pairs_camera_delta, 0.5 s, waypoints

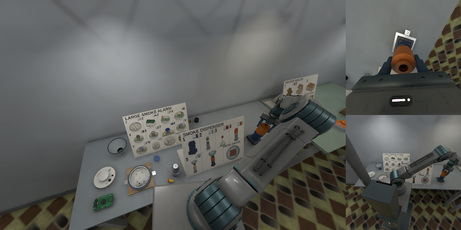R 616 87 823, 1 69 72, 65 55 -53, 58. Base. Camera 806, 0 -70 -72

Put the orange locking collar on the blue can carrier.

position x=+0 y=+4 z=+5 rotation rx=+0.0 ry=+0.1 rz=+0.6 grip=-10 | base forward=+0 left=+0 turn_left=+0.0
